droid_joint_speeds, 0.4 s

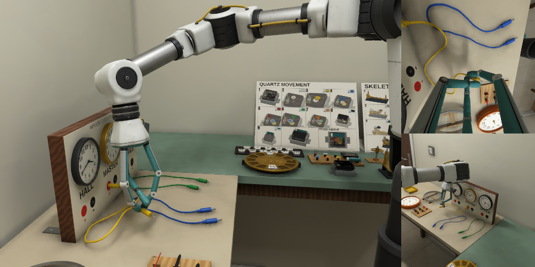R joints 88 32 -111 74 -75 70 81, 562 -101 71, -12 12 -99, -72 67 17, 14, tips 0 28 181, 5 0 199, -7 0 199. Torso joints 458. Camera 405 567 433, 3 -96 -27, -100 -3 0

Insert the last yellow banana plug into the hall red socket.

[0.00, 0.00, 0.01, 0.01, -0.01, 0.03, -0.11, 0.83, 0.000, 0.000, 0.000, 0.000, 0.000, 0.000, 0.000, 0.000, 0.000, 0.000]
